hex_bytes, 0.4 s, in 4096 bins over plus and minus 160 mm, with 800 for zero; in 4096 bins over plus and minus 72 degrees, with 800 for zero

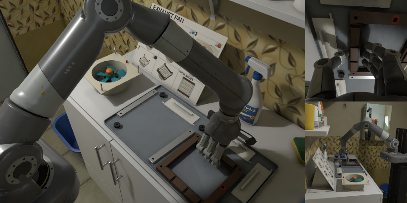R 210 774 522, -3 100 -3, -74 -4 -67, 40, tips 0 -33 176, 30 31 178, 0 31 178, -30 30 178. Camera 809, -1 71 70, 100 2 0

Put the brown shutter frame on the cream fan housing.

800802871800800800BCC800800800800800800800800800800800800
